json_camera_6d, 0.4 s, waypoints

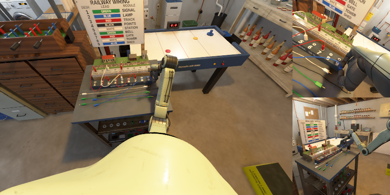R 46 -133 822, -16 63 76, -17 -78 61, 0, tips 22 43 128, 25 68 131, 8 54 75, -13 52 67. Base. Camera 668, 0 -58 -81
{"arm": {"position": [0.046, -0.133, 0.822], "rotation": [-0.972, 0.036, -0.232, -0.174, -0.776, 0.607], "gripper": 0.000, "thumb": [0.022, 0.043, 0.128], "index": [0.025, 0.068, 0.131], "middle": [0.008, 0.054, 0.075], "ring": [-0.013, 0.052, 0.067]}, "base": [0.000, 0.000, 0.000]}

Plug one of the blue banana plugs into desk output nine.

{"arm": {"position": [0.022, -0.181, 0.848], "rotation": [-0.869, -0.116, -0.481, -0.213, -0.791, 0.574], "gripper": 0.000, "thumb": [0.025, 0.062, 0.118], "index": [0.028, 0.049, 0.118], "middle": [0.008, 0.053, 0.076], "ring": [-0.013, 0.052, 0.067]}, "base": [0.000, 0.000, 0.000]}
